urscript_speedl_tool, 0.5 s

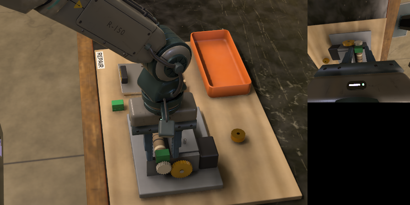R 13 693 629, 0 100 -1, -99 0 -15, 37. Base. Camera 784, 0 67 74, 100 0 0

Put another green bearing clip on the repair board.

speedl(in_tool([-0.004, 0.001, -0.027, 0.00, 0.00, 0.00]), a=5)
rq_move(255)
set_base([0.000, 0.000, 0.000])
